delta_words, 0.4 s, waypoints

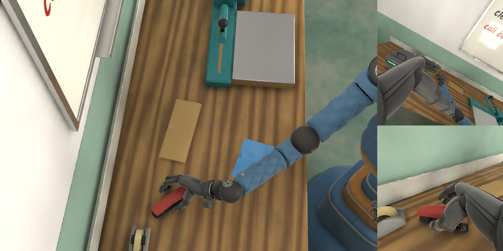R -83 1464 476, -65 69 -33, -56 -14 81, 60, tips 17 9 124, 27 85 125, 6 85 125, -16 86 121. L 448 965 313, -33 49 80, 90 -9 43, 96, tips 17 13 122, 29 -106 124, 6 -107 125, -18 -107 121. Camera 1515, -1 89 46, 100 2 0

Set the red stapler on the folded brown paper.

R left 2 down 2 near 2 tipaway 0 open 1t500499500i500500500m500500500r500500500 L right 0
